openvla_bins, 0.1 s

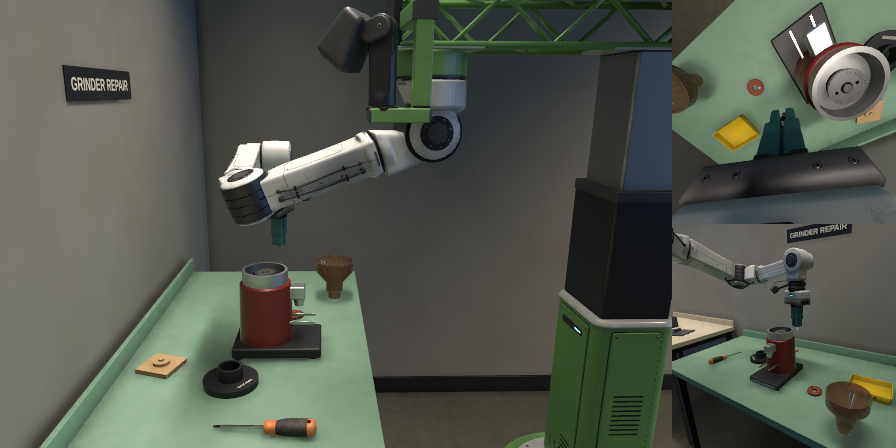R -151 43 1421, -1 97 24, -35 22 -91, 7. Base. Camera 640, 0 -97 -24

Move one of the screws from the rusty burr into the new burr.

124 131 116 128 93 119 0 128 128 128
